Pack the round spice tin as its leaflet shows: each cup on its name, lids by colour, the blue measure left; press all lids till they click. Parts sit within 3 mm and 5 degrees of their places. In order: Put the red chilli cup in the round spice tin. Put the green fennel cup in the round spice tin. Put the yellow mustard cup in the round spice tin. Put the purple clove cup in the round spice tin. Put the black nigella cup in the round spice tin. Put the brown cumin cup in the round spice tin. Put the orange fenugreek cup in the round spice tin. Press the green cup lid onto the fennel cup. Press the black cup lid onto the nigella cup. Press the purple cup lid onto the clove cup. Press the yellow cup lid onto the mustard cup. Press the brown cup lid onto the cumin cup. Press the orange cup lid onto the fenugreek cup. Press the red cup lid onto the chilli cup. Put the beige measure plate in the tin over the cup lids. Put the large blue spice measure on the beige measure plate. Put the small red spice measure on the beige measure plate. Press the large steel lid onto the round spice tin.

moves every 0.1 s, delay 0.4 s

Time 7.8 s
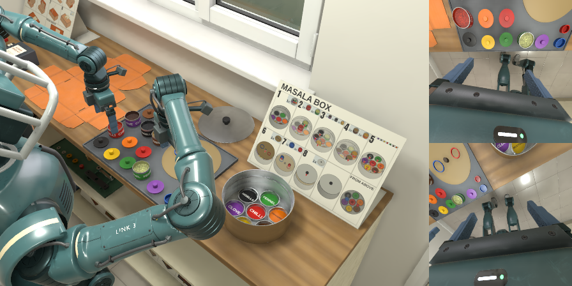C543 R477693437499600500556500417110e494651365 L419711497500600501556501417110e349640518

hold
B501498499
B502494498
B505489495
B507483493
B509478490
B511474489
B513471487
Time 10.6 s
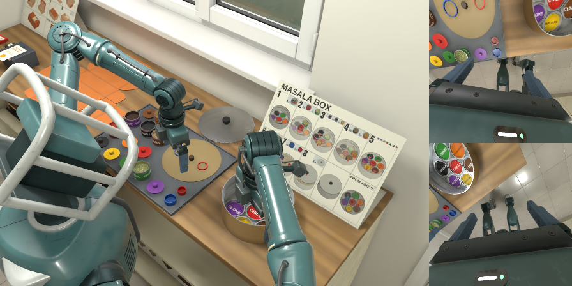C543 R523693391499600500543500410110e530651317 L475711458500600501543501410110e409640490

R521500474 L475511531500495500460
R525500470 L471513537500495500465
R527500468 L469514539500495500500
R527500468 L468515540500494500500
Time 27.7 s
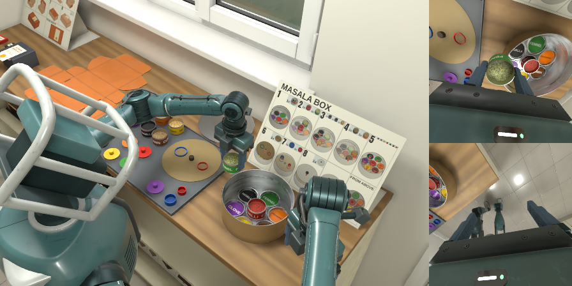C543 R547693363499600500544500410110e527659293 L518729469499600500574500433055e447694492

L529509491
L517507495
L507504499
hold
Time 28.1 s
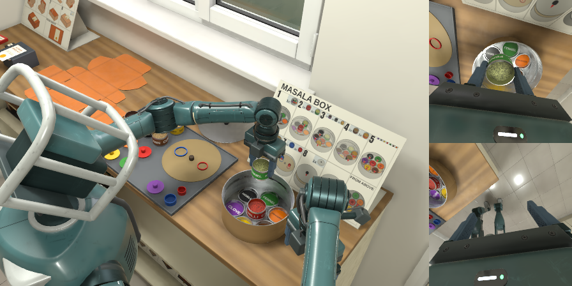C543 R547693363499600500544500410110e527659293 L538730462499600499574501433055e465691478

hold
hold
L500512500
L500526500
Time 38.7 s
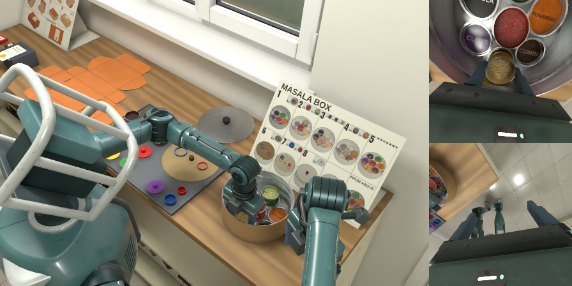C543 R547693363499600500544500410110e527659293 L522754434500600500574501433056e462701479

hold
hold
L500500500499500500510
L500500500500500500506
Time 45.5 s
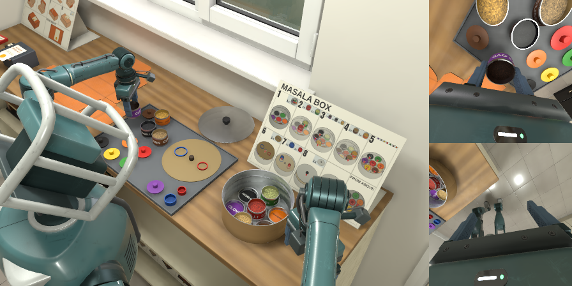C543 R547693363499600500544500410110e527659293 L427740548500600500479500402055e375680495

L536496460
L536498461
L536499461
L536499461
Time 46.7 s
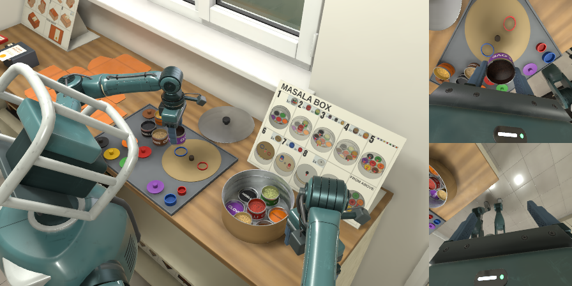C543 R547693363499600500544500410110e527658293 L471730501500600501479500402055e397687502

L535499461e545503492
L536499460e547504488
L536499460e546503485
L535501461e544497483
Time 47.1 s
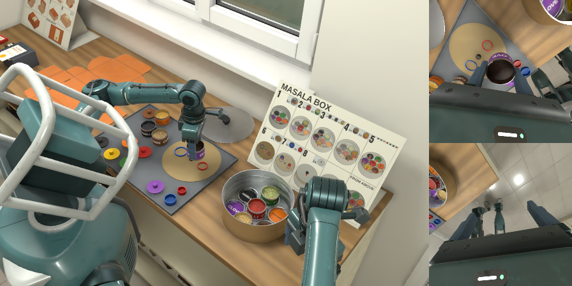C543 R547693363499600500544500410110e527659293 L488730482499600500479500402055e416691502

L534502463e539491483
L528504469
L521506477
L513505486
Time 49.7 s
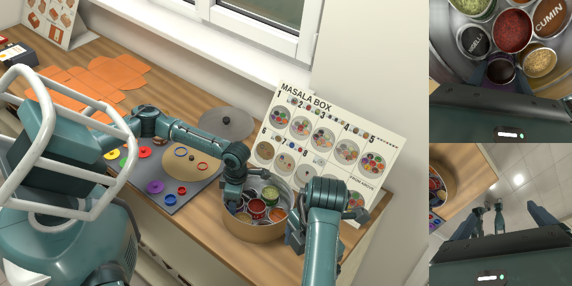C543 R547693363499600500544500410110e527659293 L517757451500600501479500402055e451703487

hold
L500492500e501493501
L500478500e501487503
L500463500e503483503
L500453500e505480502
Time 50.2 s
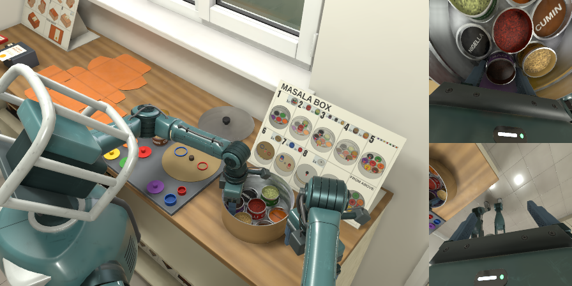C543 R547693363499600500544500410110e527659293 L517757451500600500479500402061e451703487

L497452504501501500500e501479504
L492458509501504500500e495481507
L484469519500508500500e483486513
L475480530500511500500e471490518
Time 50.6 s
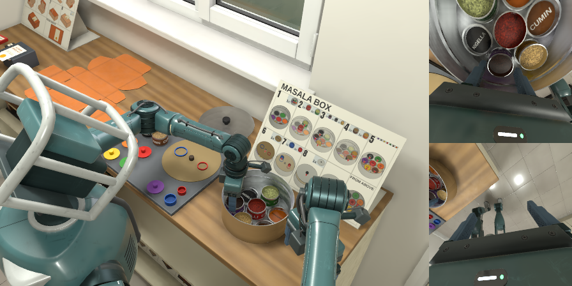C543 R547693363499600500544500410110e527659293 L517748451500600500479500402061e451699488

L468491538500513501500
L465500540500514501500
L464506540500514500500
L465507541500514500500
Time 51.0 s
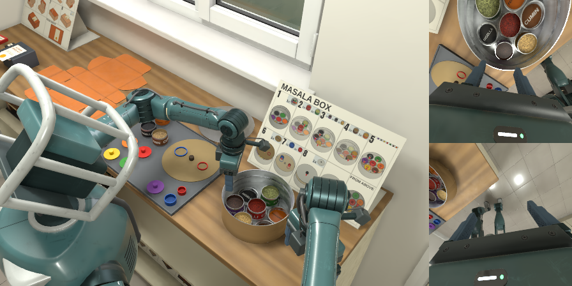C543 R547693362499600500544500410110e527659293 L513730456500600500473500404061e449691491

L464507541500514501500
L465507541500514500500
L465508541500514500500
L464508541501513500500
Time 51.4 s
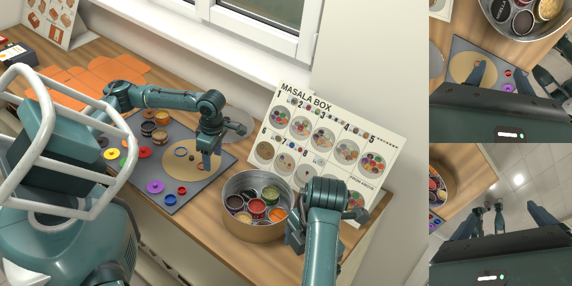C543 R547693363499600500544500410110e527659293 L498729473500600500454500411061e430689499

L464507541501513500500
L465507541500514501500
L465507541500514501500
L465508541500514500500
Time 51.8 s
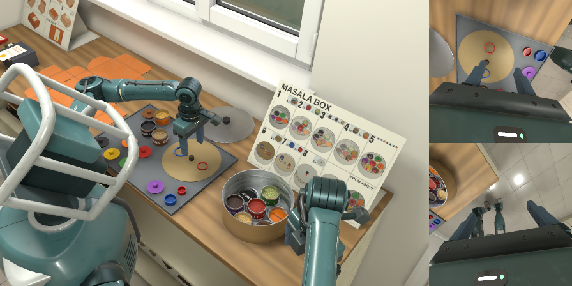C543 R547693363499600500544500410110e527659293 L482732491500600500436500423061e409689502

L465509541501514500500
L465510540501514500500
L466512539500514500500
L467514538500514500500
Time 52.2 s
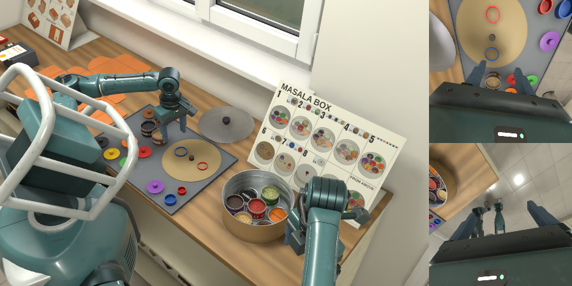C543 R547693363499600500544500410110e527659293 L466735509500600500422500438061e392686501

L472515533501512500500
L479513524501509500500
L487509514500506500500
L495504506
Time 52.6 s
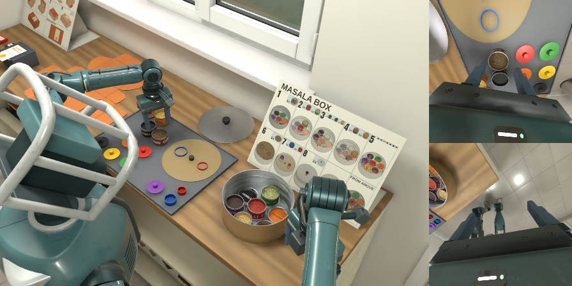C543 R547693363499600500544500410110e527659293 L451739526500600499411500455061e382683498

hold
hold
L500500500
L500506500501500500505
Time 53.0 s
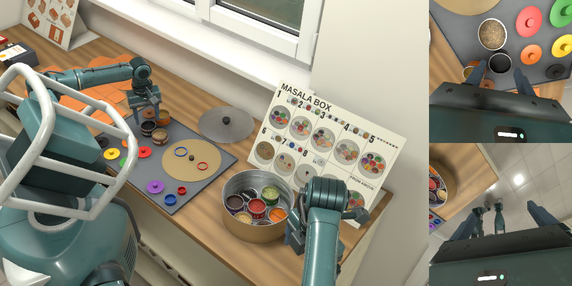C543 R547693363499600500544500410110e527659293 L441745537500600499405500469061e379682497

L501518501
L501523501
L501520500
L500514499
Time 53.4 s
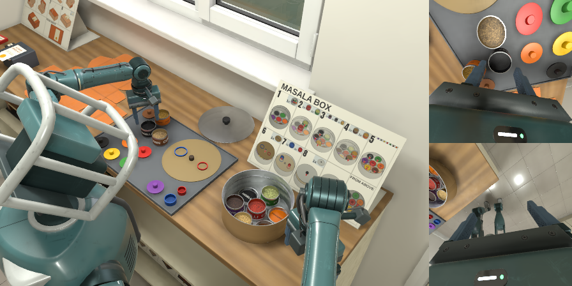C543 R547693363499600500544500410110e527659293 L441745538500600500405500469061e379682497

L500508500
L500504500
hold
hold
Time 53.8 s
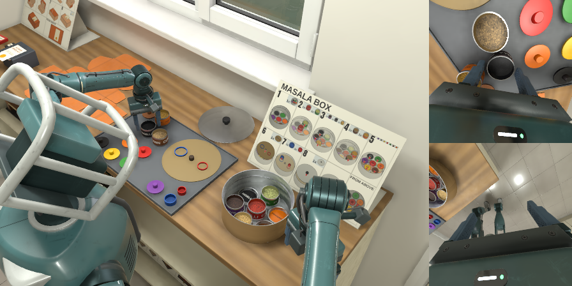C543 R547693363499600500544500410110e527659293 L441753538500600500405500469066e380683497

hold
L500500500500500500484
hold
hold
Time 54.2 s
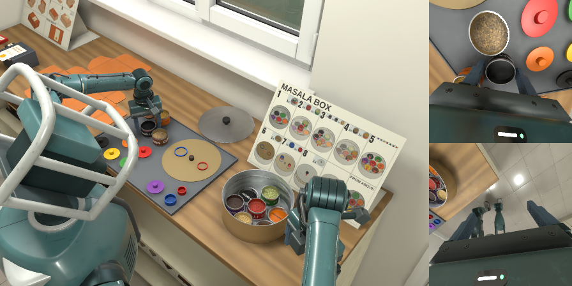C543 R547693363499600500544500410110e527659293 L441756538500600500405500469066e380683497

hold
hold
L500500500500500500494
L500492500
L500479500
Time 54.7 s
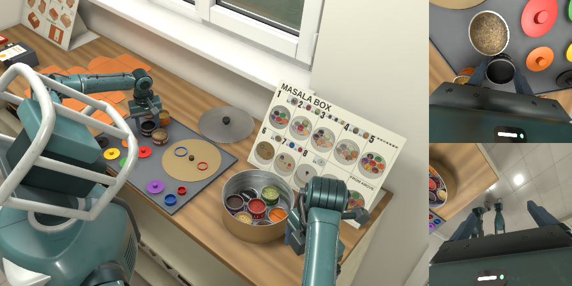C543 R547693363499600500544500410110e527659293 L441756538500600500405500469055e380683497

L500465500
L501455499
L506452496
L513457489
L523467480
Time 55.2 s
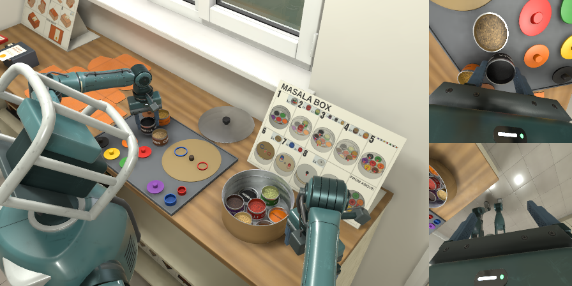C543 R547693363499600500544500410110e527659293 L441750538500600501405500469055e380682497

L532476473
L537485469
Re500501500 L540493467e527504508
L540499466
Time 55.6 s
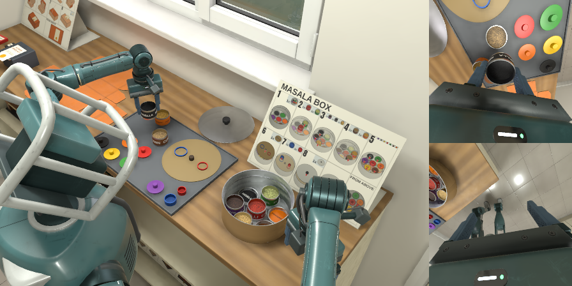C543 R547693363499600500544500410110e527659293 L445730534500600501405500469055e379681497

L540500465
L539503465
L540503466
L540503466
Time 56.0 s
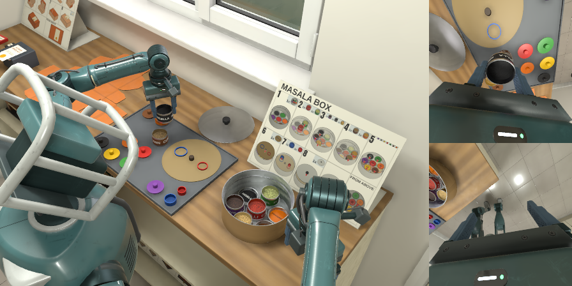C543 R547693363499600500544500410110e527659293 L459725522500600500405500469055e389684500

L540502466
L539503466e541504497
L539503466e540501495
L540503466
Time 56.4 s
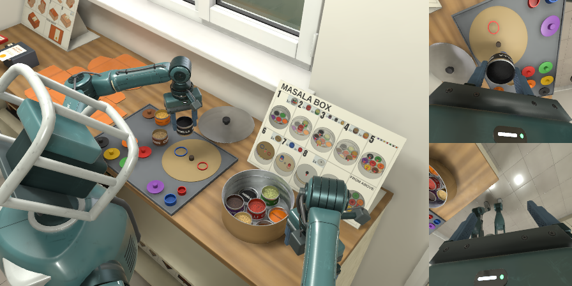C543 R547693363499600500544500410110e527659293 L479726505500600500405500469055e404686502

L540502466
L540503465
L540503466
L539504467
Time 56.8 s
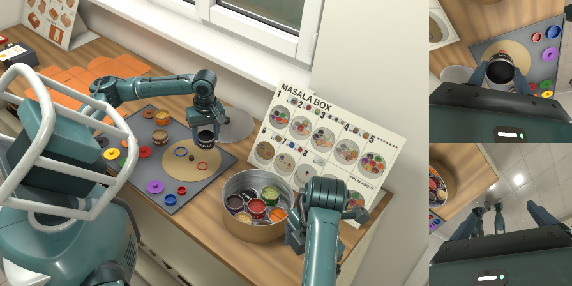C543 R547693363499600500544500410110e527659293 L495727492500600500405500469055e422688501

L537506468
L531507472
L524507479
L514505488
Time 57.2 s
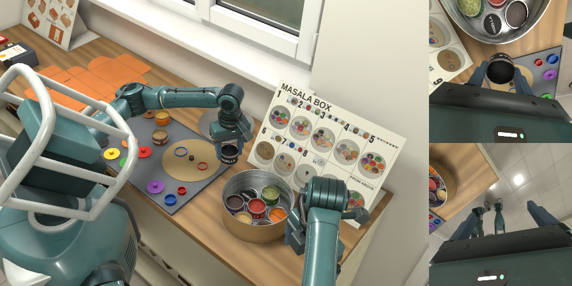C543 R547693363499600500544500410110e527659293 L513728477500600500405500469055e442690495

L505503495
L501501499
hold
hold
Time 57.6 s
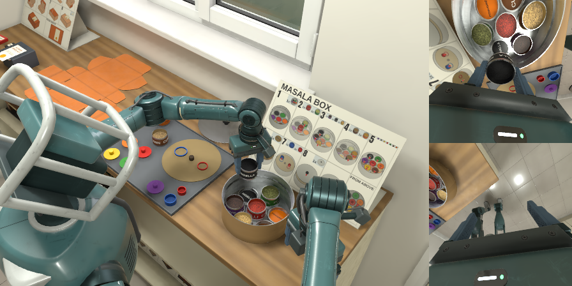C543 R547693362499600500544500410110e527659293 L527731465500600500405500469055e456691486

L500512500
L501526500e498509500
L501536500e496513500
L500539500e497516499
L500534499499500500500
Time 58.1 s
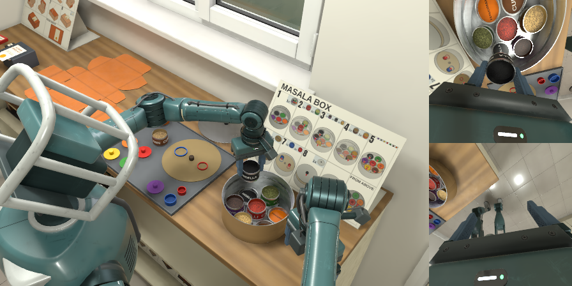C543 R547693363499600500544500410110e527659293 L528732464500600500405500469055e458691485

L500526500
L500519500
L500514500
L500509500
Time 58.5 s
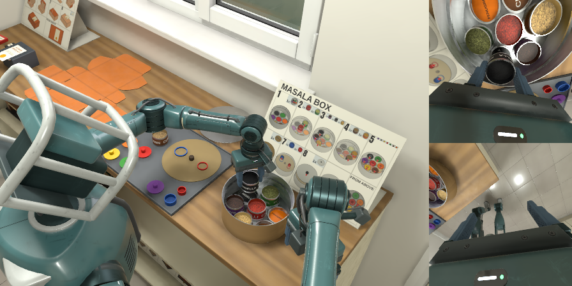C543 R547693363499600500544500410110e527659293 L528744464500600500405500469055e457697484

L500505500
L500502500
hold
hold
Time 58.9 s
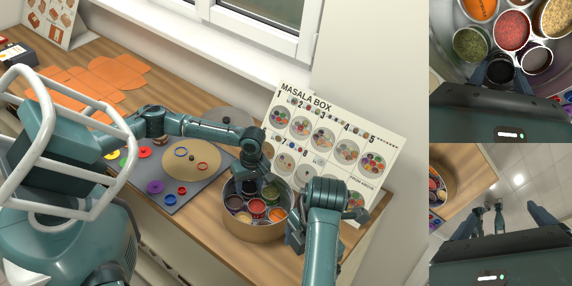C543 R547693363499600500544500410110e527659293 L528756464500600500405500469055e456701484

L500501500500500500510
L500501500500500500506
hold
hold
L500492500
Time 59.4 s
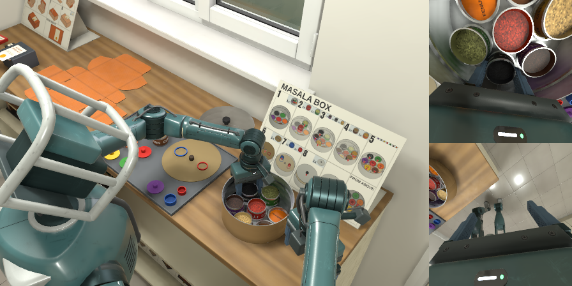C543 R547693363499600500544500410110e527659293 L528757464500600500405500469055e456702483

L500478500
L500464500
L500455500
L497454502
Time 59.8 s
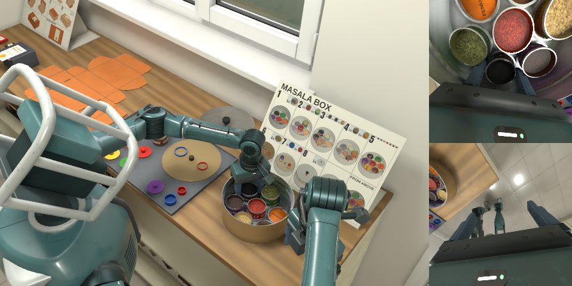C543 R547693363499600500544500410110e527659293 L528757464500600500405500469061e456702483

L492458507e496480507
L483468514e486484513
L473479523e474491519
L466490529e465496522
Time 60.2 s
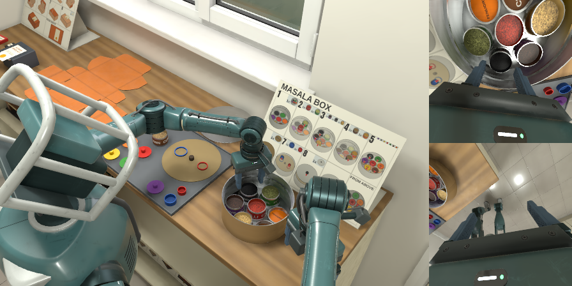C543 R547693363499600500544500410110e527659293 L528743464500600500405500469061e457696485

L462499532
L460506533
L459508533
L460508533
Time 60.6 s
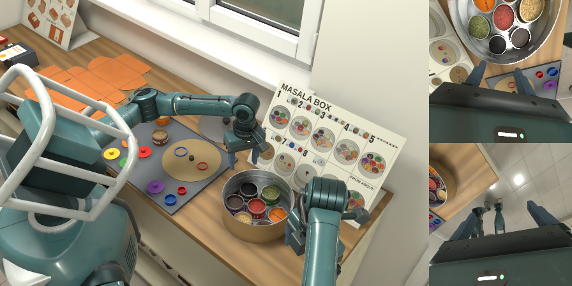C543 R547693362499600500544500410110e527659293 L523729468500600500405500469061e451690490

L460509534
L460509534
L460508533
L460508533
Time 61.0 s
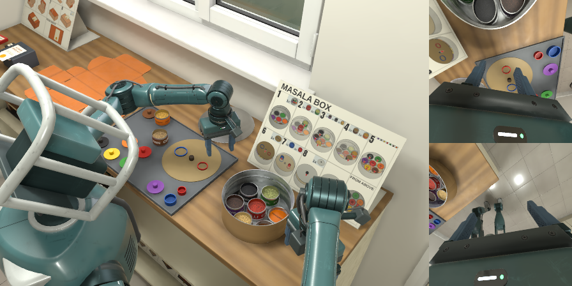C543 R547693363499600500544500410110e527659293 L503730484500600500405500469061e432690499

L460509533
L461510533
L461511533
L461513532
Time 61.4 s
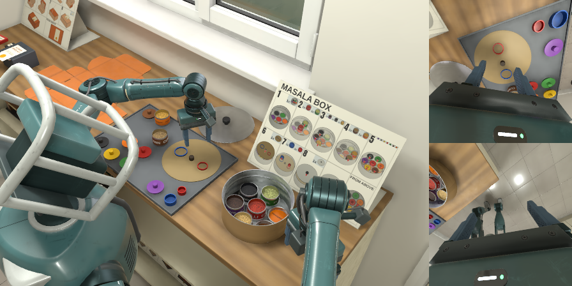C543 R547693363499600500544500410110e527659293 L486734499500600500405500469061e412690502

L463515530
L469515526
L477513520
L486509512
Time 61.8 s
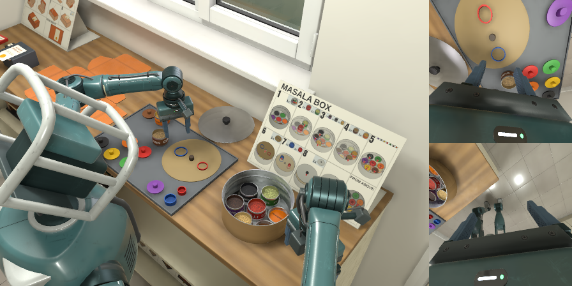C543 R547693363499600500544500410110e527659293 L468738513500600500405500469061e394687501

hold
L499501500
hold
hold
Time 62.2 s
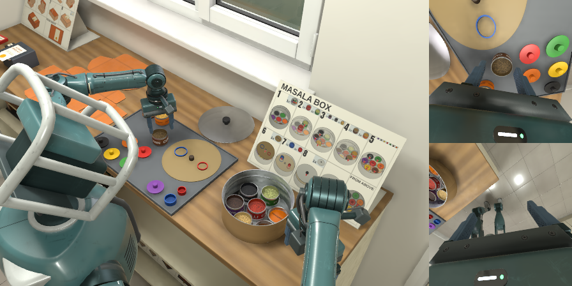C543 R547693363499600500544500410110e527659293 L454744525500600499405500469061e384684499

L500512500500500500505
L500523500
L500523500
L500517500
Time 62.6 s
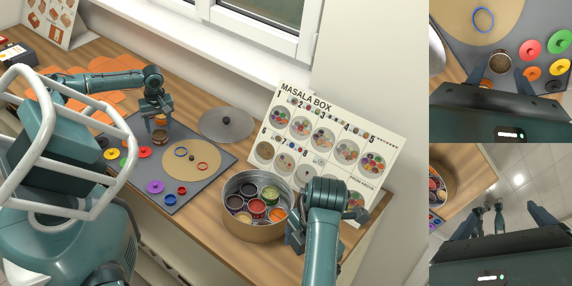C543 R547693363499600500544500410110e527659293 L453745526500600500405500469061e383684498

L500511500
L500506500
hold
L500501500
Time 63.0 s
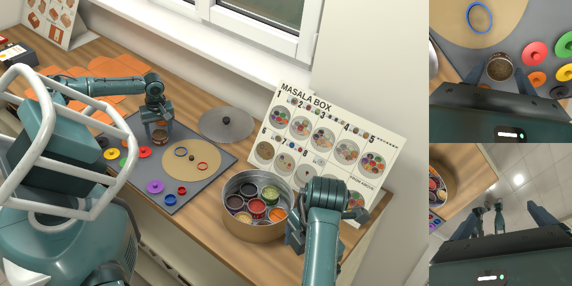C543 R547693363499600500544500410110e527659293 L453753526500600500405500469066e384685499

hold
hold
L500499500500500500484
hold
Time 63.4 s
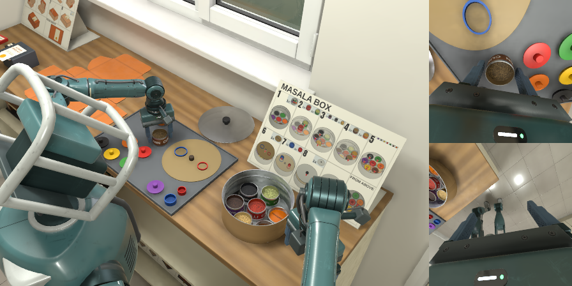C543 R547693363499600500544500410110e527659293 L453756526500600500405500469066e385686499

hold
hold
L501498500
L503487498500500500494
L506475494
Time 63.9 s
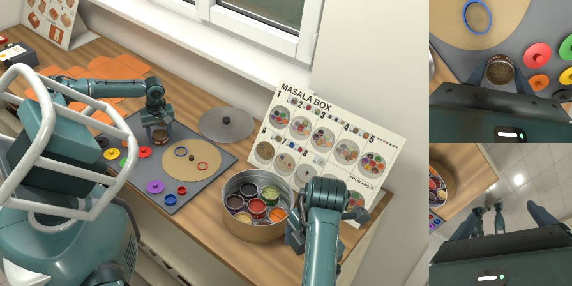C543 R547693363499600500544500410110e527659293 L453756526500600500405500469059e385686499

L513469484
L522469475
L529477468e519503506
L533484464e523504506
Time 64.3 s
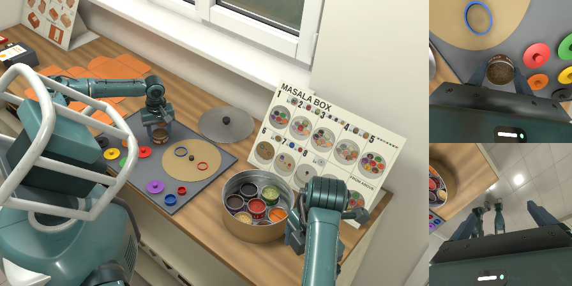C543 R547693363499600500544500410110e527659293 L453755526500600500405500469055e385686499

L534488462e529505506
L534492462
L534493462
L535493461
